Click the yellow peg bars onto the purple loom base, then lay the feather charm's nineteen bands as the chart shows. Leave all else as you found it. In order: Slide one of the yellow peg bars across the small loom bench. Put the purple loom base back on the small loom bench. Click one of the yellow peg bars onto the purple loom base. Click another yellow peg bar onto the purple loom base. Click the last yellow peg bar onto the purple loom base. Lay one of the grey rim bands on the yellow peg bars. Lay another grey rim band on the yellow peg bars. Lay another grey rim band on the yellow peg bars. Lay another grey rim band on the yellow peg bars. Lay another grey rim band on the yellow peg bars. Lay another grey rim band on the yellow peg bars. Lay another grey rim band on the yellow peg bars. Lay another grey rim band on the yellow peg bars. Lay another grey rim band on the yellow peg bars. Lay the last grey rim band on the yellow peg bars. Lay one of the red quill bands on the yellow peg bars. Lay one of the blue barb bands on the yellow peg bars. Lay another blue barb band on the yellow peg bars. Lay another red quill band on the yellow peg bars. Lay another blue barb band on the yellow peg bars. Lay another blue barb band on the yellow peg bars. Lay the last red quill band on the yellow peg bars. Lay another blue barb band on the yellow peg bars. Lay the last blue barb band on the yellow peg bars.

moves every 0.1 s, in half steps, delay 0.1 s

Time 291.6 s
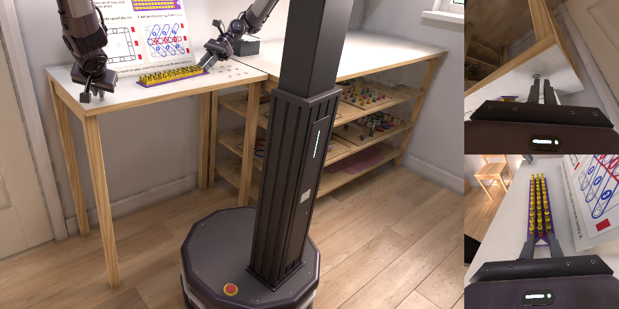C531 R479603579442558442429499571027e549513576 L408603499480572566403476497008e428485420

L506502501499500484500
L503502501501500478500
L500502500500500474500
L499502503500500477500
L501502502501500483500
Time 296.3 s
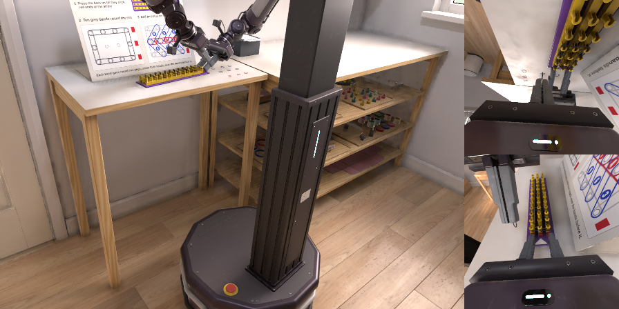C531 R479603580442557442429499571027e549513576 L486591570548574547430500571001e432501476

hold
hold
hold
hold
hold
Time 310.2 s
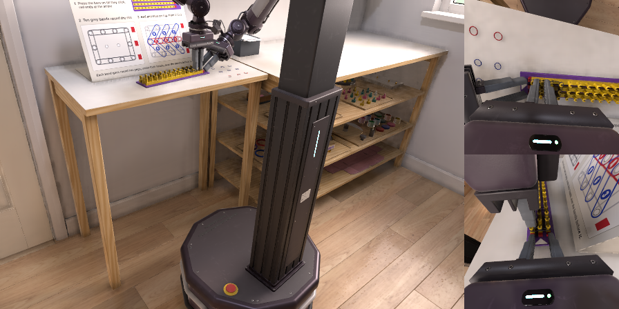C531 R479603580442557442429499571027e549513576 L477600570500600500429500430010e459508499

L501484502
L500480500
L495482496500498500540
L490486492503486493500e483502484
L482492483505472485500
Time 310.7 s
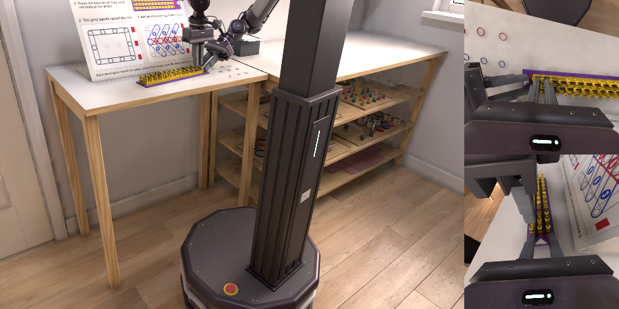C531 R479603580442557442429499571027e549512576 L477595570501600501430501429010e457508496

L468494471509454476500
L458492462512438469500
L451490459512432467500
L453492461512430462500
L453494461508432460500
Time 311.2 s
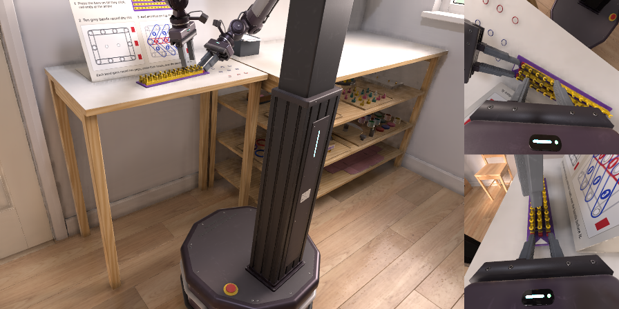C531 R479603580442557442429499571027e549512576 L466593562523596516478521405050e451516473

L451498462504434457500e497512431
L452500464500436455500
L452502464498438452500
L454504463497442450500
L455506465496446451500
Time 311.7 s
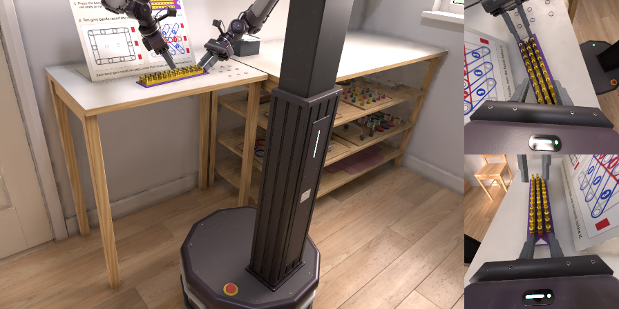C531 R479603580442557442429499571027e549513576 L453592551544581539546517413050e451518459

L467508473497460462500
L479512485500474477500
L491514494498488489500
L499512498
L501506502500500500500
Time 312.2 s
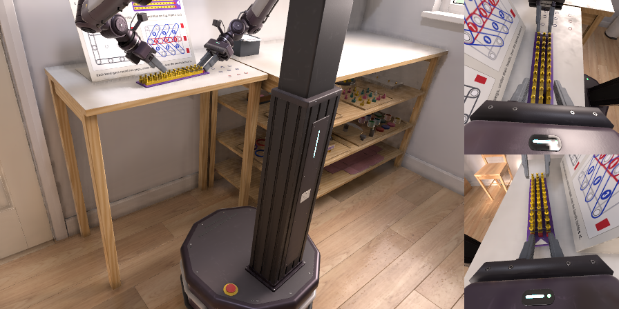C531 R479603580442558442429499571027e549513576 L446595546551569550570500429050e451518458

hold
hold
hold
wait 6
L501510497
L501520497501498502500
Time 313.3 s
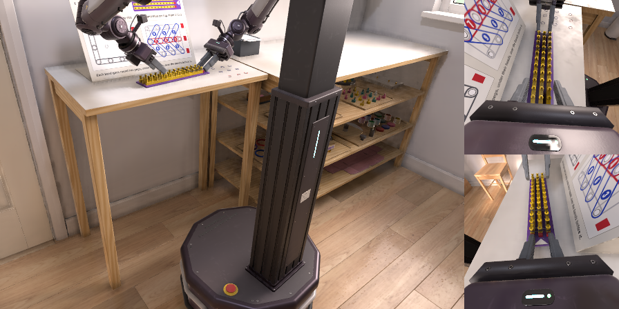C531 R479603580442557442429499571027e549513576 L446596546551569550570500429050e451518458

L502524499
L502524499
L500522500
L500520500
L500518500
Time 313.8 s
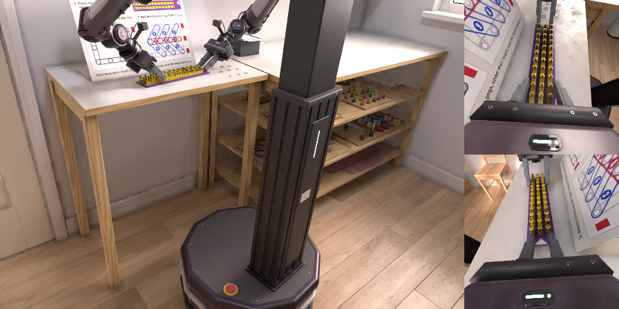C531 R479603580442557442429499571027e549513576 L446602546551569551571501429050e451518461

L500516500
L502520496
L502524496
hold
hold
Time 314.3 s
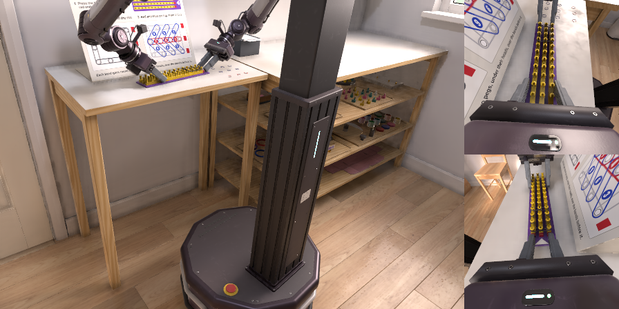C531 R480603579442558443429499571027e548512576 L446603546552568552571501429050e450517464

R505518497
R503510498
R503494498
R505474497503498498487
R516456492510494505500
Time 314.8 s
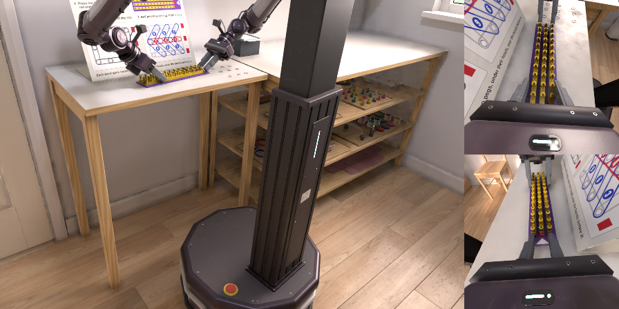C531 R480601579443559443429500571027e554516571 L446603546552568552570500429051e450517463

R537456484519488512500
R562470471533478522500e605520449
R577484462545468531500e633500460
R574492459551462537500e629484470
R560496468556456538500e604478474
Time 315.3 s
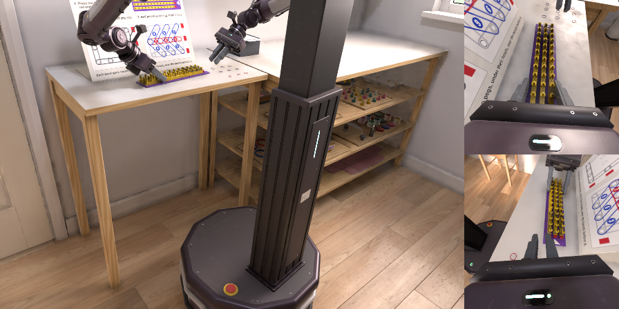C531 R495593572442565450420467550014e584519558 L446603546552568552570500429051e450517463

R538498481560454536500
R518500491562452535500
R510502496564450536500e540486480
R507504500566452534500
R507504500564452531500
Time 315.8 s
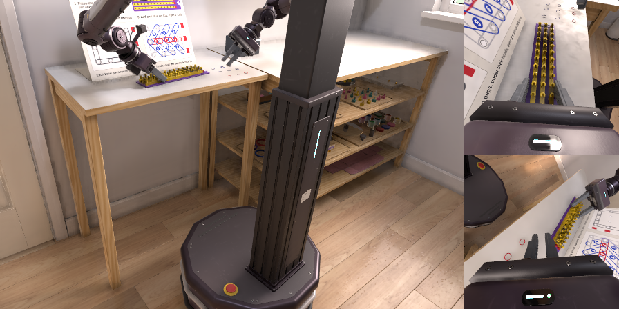C531 R502593569439570463431430482014e599514552 L446603546552568552570500429051e450517463

R507502500565450528500
R506502499567448525500
R506502499568448522500
R506502501565452521500
R504506500562454520495
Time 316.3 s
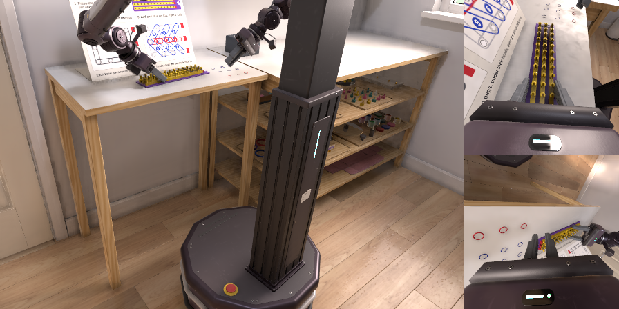C531 R505594569435573478473451417014e608508553 L446603546552568552570500429051e450517463

R503518498544466515500
R502530499526482508500
R500530500511492503500
R500524500
R500514500500500500500
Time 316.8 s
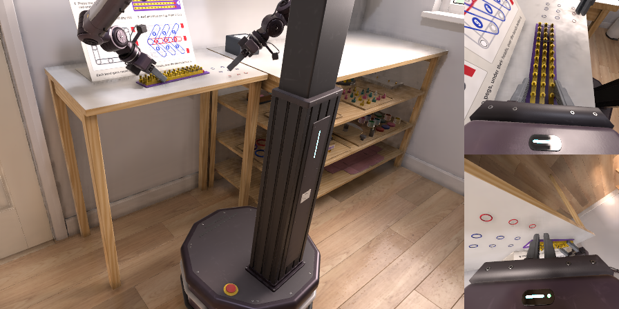C531 R505600569433572485496476403008e608508553 L446603546552568552570500429050e450517463

hold
hold
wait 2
R498502501
R497502502
hold
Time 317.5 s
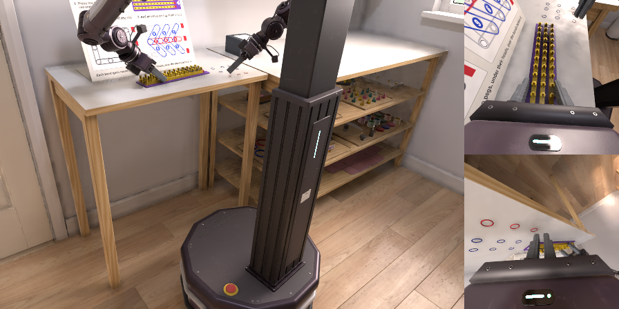C531 R505601569432572485496476403008e608508553 L446603547552568552570500429051e450517463

hold
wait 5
R500506500
R500512500
R498512501
R498510501503500501500
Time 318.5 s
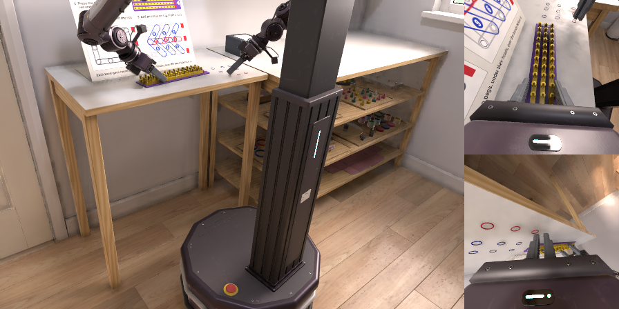C531 R505603569432572485496476403008e607509553 L446603547552568552570500429051e450517464

R499506503509500499500
R499504503515500498500
R499502503522500498500
R499504498525500499500
R499502498523500500500
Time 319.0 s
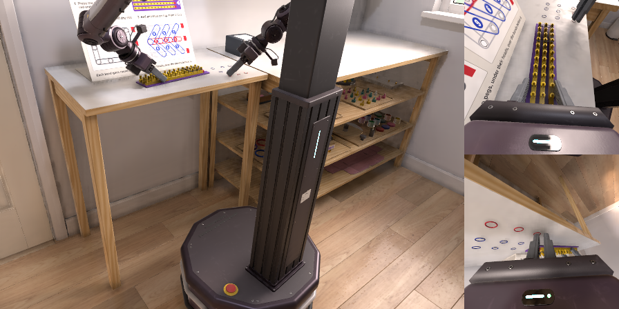C531 R505604570433574496496492400008e609508550 L446603547552568552570500429050e450517464

R499502498517502501500
R499502498510502501500
hold
hold
R498502501499500498497
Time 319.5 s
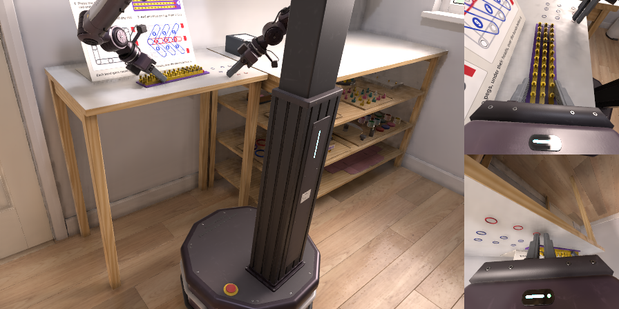C531 R505604570433574503496500400008e610508547 L446603547552568552570500429050e450517464

hold
hold
hold
hold
hold
R498486501
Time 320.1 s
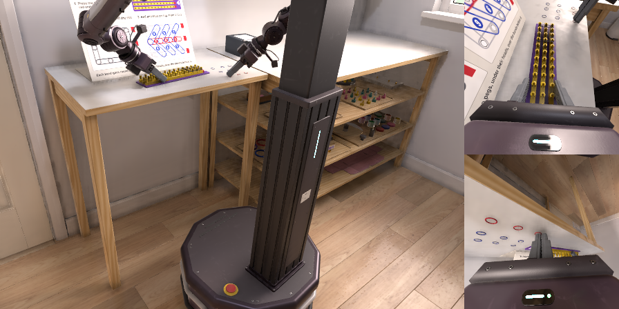C531 R505604570433574503496500400001e610508548 L446603547552568552570501429050e450517464

R494468501500498500500
R478450506500490500500
R459442514500482500500
R437452520500468500500
R425472523500456500500
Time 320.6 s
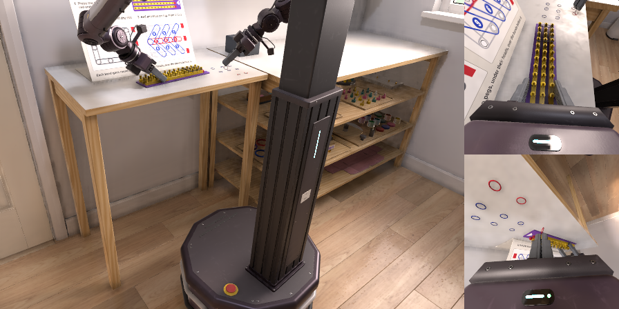C531 R497592572433574494510500400001e608507556 L446603547552568552570501429050e450517464

R420488526500446500500
R418496527500442500500
R418498527499442498500
R421498525499444498500
R432498523500454500500
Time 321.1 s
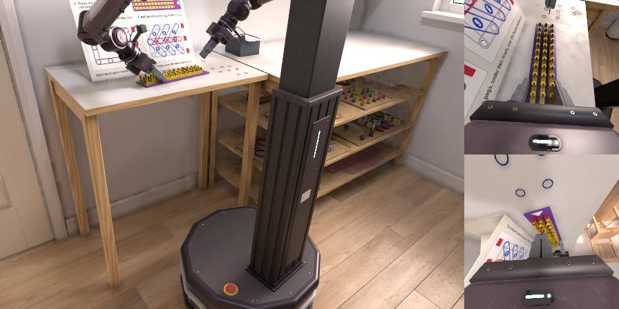C531 R475591580446574461558500419001e575512578 L446603547552568552570500429051e450517463

R446502519500466500500
R465504512499482498500
R481502507
R494502501
hold
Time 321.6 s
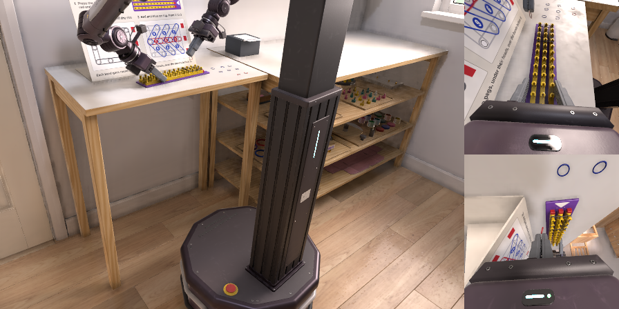C531 R467591583453574452571500429001e558509583 L446603547552568552570500429051e450517463

hold
hold
hold
hold
hold
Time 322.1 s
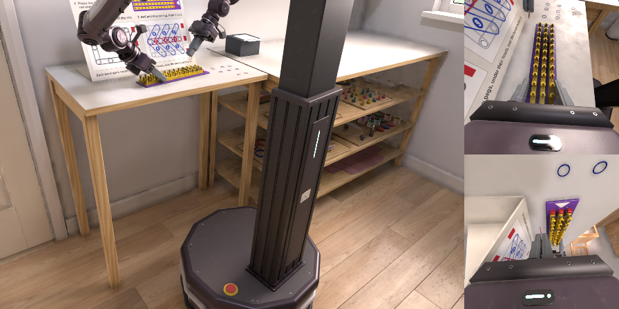C531 R467591583453574453570500429001e558509583 L446603547552568552570500429050e450517463

hold
hold
hold
hold
hold
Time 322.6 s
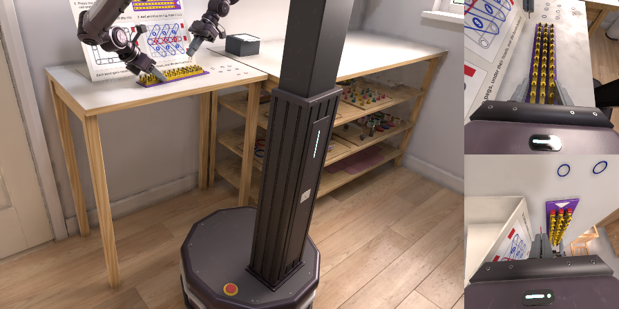C531 R467591583453574453570500429001e558509583 L446603547552568552570500429050e450517463

hold
hold
R506502491
R514504484
R519504481501498502500
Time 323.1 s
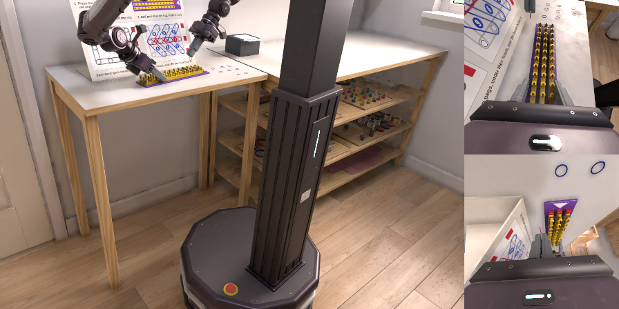C531 R468592581453574453570500429001e560509582 L446603547552568552570500429051e450517463

R518504484
R517504482
R516504483
R512506488
R509506492
